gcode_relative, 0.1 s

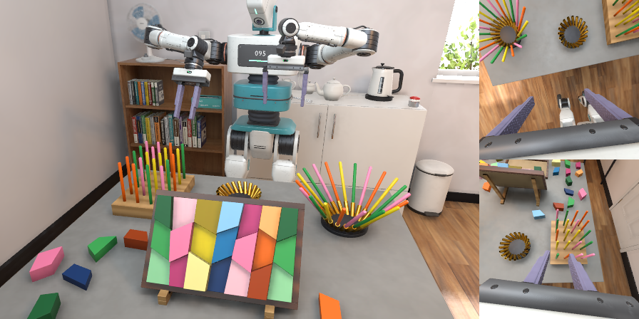R 580 -189 277, 49 -4 -87, -7 -100 1, 48. L 416 143 313, 0 0 -100, 0 -100 0, 128. Base. Camera 1652 271 598, -90 -21 -39, -24 97 1

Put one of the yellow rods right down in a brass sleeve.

T1 G91 G1 X20.1 Y1.5 Z-13.3 A0.2 B-3.7 C-0.5 S28.4
